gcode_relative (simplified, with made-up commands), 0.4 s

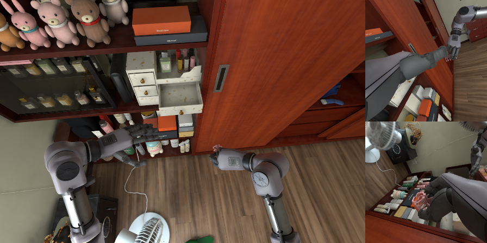R 411 -205 866, 59 0 -81, 0 100 0, 34, tips 14 20 124, 23 70 125, 5 69 125, -12 43 56, -28 41 51. L 451 106 985, 5 -40 -91, -40 83 -39, 55, tips 92 -65 76, 28 -129 111, 5 -141 113, -19 -136 106, -42 -113 95. Base. Head -10 61. Camera 225 -11 1558, 48 -8 -87, -17 -98 0

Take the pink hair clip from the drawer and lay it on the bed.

T1 G91 G1 X0.0 Y0.0 Z0.0 A0.0 B0.0 C0.0 S18.7
T2 G91 G1 X0.0 Y0.0 Z0.0 A0.0 B0.0 C0.0 S54.6
M100 (base) -18.1 -30.4 -8.8
